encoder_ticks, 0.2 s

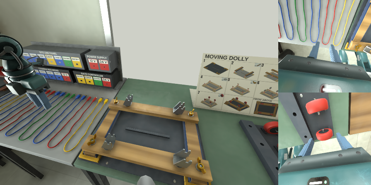R joints 87 124 -90 122 -90 87 9, 195 -527 76, 0 0 -100, -18 -98 0, 76. L joints 100 73 -86 104 -84 102 17, 418 381 165, 0 0 -100, -25 -97 -1, 34. Torso joints 323. Base. Camera 116 5 459, 80 4 -60, 5 -100 0
3042,3454,1020,3437,1020,3037,2151,76,3181,2877,1064,3236,1088,3203,2246,34,323,0,0,2048

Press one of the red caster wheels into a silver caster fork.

3029,3448,968,3433,996,2980,2154,76,3181,2877,1064,3236,1088,3203,2246,34,323,0,0,2048
